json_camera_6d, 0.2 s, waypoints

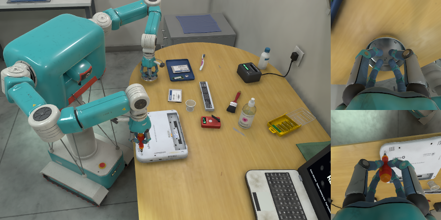R -94 109 1022, -1 70 71, 68 -51 52, 17, tips 0 -16 121, 14 0 122, 0 14 122, -16 0 122. L -89 -194 1491, -3 72 70, 16 69 -71, 22, tips 0 17 123, 18 0 123, 0 -18 123, -18 0 123. Base. Camera 1674, 3 -72 -69
{"right": {"position": [-0.094, 0.109, 1.022], "rotation": [-0.731, -0.490, 0.475, 0.683, -0.513, 0.521], "gripper": 0.017, "thumb": [0.000, -0.016, 0.121], "index": [0.014, 0.000, 0.122], "middle": [0.000, 0.014, 0.122], "ring": [-0.016, 0.000, 0.122]}, "left": {"position": [-0.089, -0.194, 1.491], "rotation": [0.987, -0.086, 0.134, 0.157, 0.691, -0.706], "gripper": 0.022, "thumb": [0.000, 0.017, 0.123], "index": [0.018, 0.000, 0.123], "middle": [0.000, -0.018, 0.123], "ring": [-0.018, 0.000, 0.123]}, "base": [0.000, 0.000, 0.000]}

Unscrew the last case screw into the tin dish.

{"right": {"position": [-0.093, 0.109, 1.022], "rotation": [-0.300, -0.670, 0.679, 0.954, -0.207, 0.217], "gripper": 0.002, "thumb": [0.000, 0.014, 0.098], "index": [-0.025, 0.007, 0.086], "middle": [0.005, -0.026, 0.084], "ring": [0.024, 0.007, 0.087]}, "left": {"position": [-0.090, -0.194, 1.491], "rotation": [0.987, -0.087, 0.134, 0.157, 0.691, -0.706], "gripper": 0.022, "thumb": [0.000, 0.017, 0.123], "index": [0.018, 0.000, 0.123], "middle": [0.000, -0.018, 0.123], "ring": [-0.018, 0.000, 0.123]}, "base": [0.000, 0.000, 0.000]}
